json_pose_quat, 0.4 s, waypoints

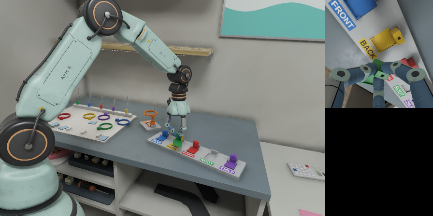R 386 -309 87, -5 -6 -100, 20 -98 5, 11, tips 0 -12 146, 12 6 146, -12 7 146. Base. Camera -365 -470 487, 89 28 -35, 31 -95 4
{"arm": {"position": [0.386, -0.309, 0.087], "rotation": [0.029, 0.994, 0.102, -0.028], "gripper": 0.011, "thumb": [0.000, -0.012, 0.146], "index": [0.012, 0.006, 0.146], "middle": [-0.012, 0.007, 0.146]}, "base": [0.000, 0.000, 0.000]}

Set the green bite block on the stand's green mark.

{"arm": {"position": [0.383, -0.410, 0.085], "rotation": [0.058, 0.995, -0.077, -0.027], "gripper": 0.000, "thumb": [0.000, -0.004, 0.142], "index": [0.000, 0.000, 0.140], "middle": [0.000, 0.001, 0.140]}}
